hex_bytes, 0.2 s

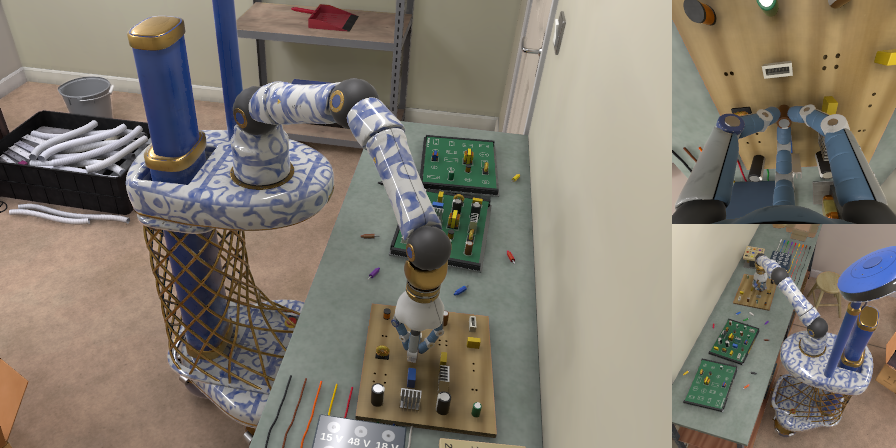R 155 894 775, -1 100 0, 71 1 -71, 12, tips 0 -14 146, 12 7 147, -13 7 146. Base. Camera 940, 0 61 79, 100 0 0

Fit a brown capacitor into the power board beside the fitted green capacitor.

7FA7FB781800800800FFD800800800800800800800800800800800800
